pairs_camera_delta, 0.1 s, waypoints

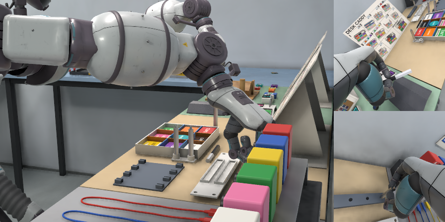R 174 115 948, 4 98 22, 64 14 -76, 0, tips 24 42 132, 27 70 135, 9 54 88. L 166 -147 1683, 2 97 24, -57 -19 80, 0, tips 24 -45 134, 28 -69 136, 9 -56 80. Base. Camera 406, -2 -97 -23

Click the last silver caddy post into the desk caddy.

R: position x=-1 y=-21 z=-5 rotation rx=-0.7 ry=+0.0 rz=+0.1 thumb thumb_x=+1 thumb_y=+8 thumb_z=-3 index index_x=+1 index_y=-6 index_z=-3 middle middle_x=+0 middle_y=+0 middle_z=-4 | L: position x=+0 y=+0 z=-1 rotation rx=+0.3 ry=-0.1 rz=+0.3 grip=+1 thumb thumb_x=+0 thumb_y=-3 thumb_z=-1 index index_x=+1 index_y=+4 index_z=-2 middle middle_x=+0 middle_y=+0 middle_z=+0 | base forward=+0 left=-1 turn_left=+0.0
